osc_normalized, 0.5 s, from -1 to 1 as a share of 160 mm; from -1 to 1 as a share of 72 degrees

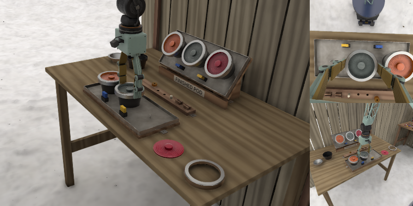R 787 -79 88, 0 0 -100, 10 99 0, 125. Base. Camera 106 -1147 679, 54 70 -46, 81 -59 5

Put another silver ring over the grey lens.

[0.000, 0.000, 0.000, 0.000, 0.000, 0.000, -0.53, 0.000, 0.000, 0.000]
